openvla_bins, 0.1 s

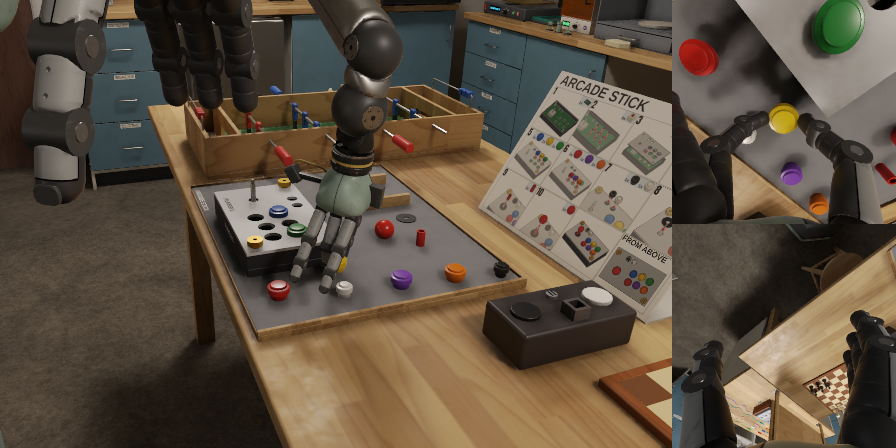R -94 -55 317, -2 90 44, 23 -42 88, 126, tips 0 -75 145, 23 74 147, 0 74 147, -23 74 147. L 2 48 950, -13 87 48, 40 -40 83, 28, tips 0 23 145, 23 -100 132, 0 -23 146, -23 -100 132. Base. Camera 507, 2 -90 -44

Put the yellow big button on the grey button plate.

128 128 128 128 128 128 255 128 128 128 128 128 128 128 128 128 128 128 128 125 115 125 128 130 131 25 128 128 128 128 129 129 128 128 128 128 129 130 128 128 128
